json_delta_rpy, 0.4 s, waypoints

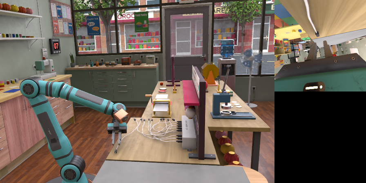R 418 -115 50, 16 -80 -57, 98 19 2, 22. Camera 837 -1277 611, -23 95 -22, 97 23 -4

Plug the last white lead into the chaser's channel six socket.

{"arm": {"position": {"x": 0.6, "y": -9.4, "z": -4.0}, "rotation": {"roll": 0.1, "pitch": 0.9, "yaw": -1.5}}}
